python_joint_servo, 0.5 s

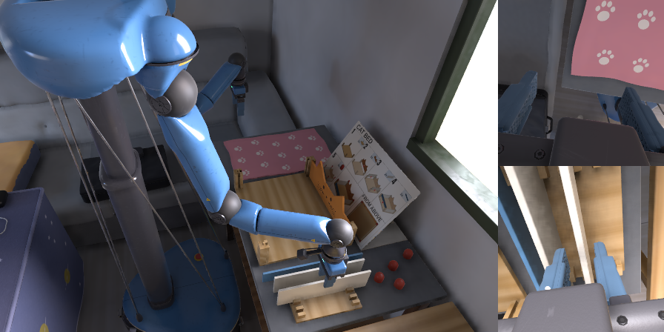R joints 32 11 86 0 -97 -30, 442 -440 111, 0 0 -100, -3 -100 0, 30. L joints 35 4 112 0 -115 -35, 378 427 202, 0 0 -100, 0 -100 0, 94. Torso joints 778. Base. Camera 68 -931 1082, 19 72 -67, 97 -26 0
right.servo_j([0.556, 0.195, 1.494, 0.003, -1.690, -0.523])
right.gripper.move(0.030)
left.servo_j([0.617, 0.067, 1.948, 0.001, -2.010, -0.616])
left.gripper.move(0.094)
torso.move(0.778)
base.move(0.000, 0.000, 0.000)

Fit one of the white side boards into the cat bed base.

right.servo_j([0.557, 0.216, 1.271, 0.003, -1.485, -0.525])
